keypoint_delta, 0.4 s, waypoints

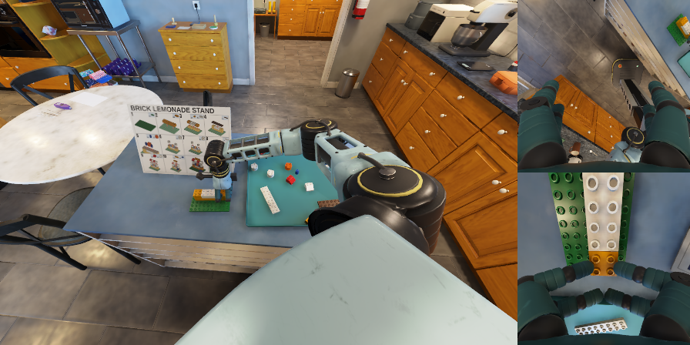R -131 612 361, 0 100 -6, -1 6 100, 20, tips 19 -18 109, 19 18 107, -19 9 105, -19 -9 105. L -466 82 -80, 0 100 0, 75 0 66, 112, tips 19 66 131, 19 -66 131, -19 -66 131, -19 66 131. Base. Head -41 52. Camera 646, 0 79 61, 100 0 0

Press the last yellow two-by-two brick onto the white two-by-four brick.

R499494500503498485503500515t500492501i500508503m500514503r500486503 L499500501500500500500500500 B500500500 E501500
